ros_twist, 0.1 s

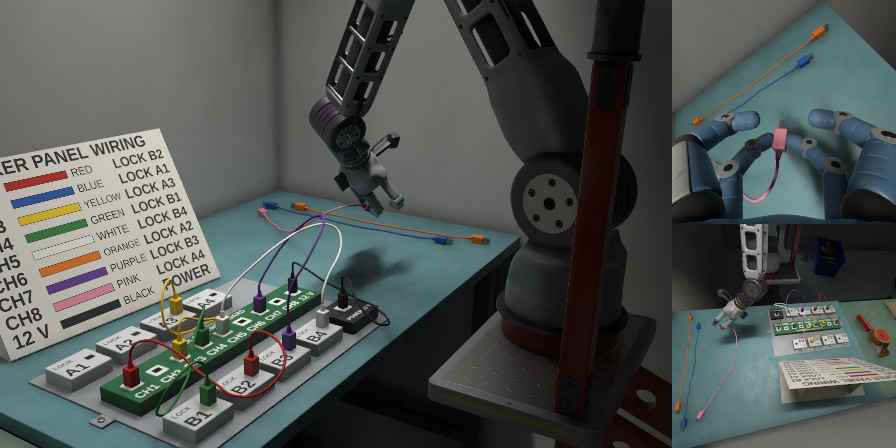R 728 -273 112, 4 -69 -72, -86 34 -38, 46, tips 18 -30 130, 18 32 130, -18 8 143, -18 -18 146. Base. Camera 50 986 533, 50 -81 -31, -85 -53 1

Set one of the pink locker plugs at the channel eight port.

twist: {linear: {x: 0.088, y: 0.116, z: 0.017}, angular: {x: 0.57, y: -0.43, z: 0.82}}
gripper: {position: 0.046}
thumb: {thumb_x: 0.000, thumb_y: 0.000, thumb_z: 0.000}
index: {index_x: 0.000, index_y: 0.000, index_z: 0.000}
middle: {middle_x: 0.000, middle_y: 0.000, middle_z: 0.000}
ring: {ring_x: 0.000, ring_y: 0.000, ring_z: 0.000}
cmd_vel: {linear: {x: 0.000, y: 0.000}, angular: {z: 0.00}}
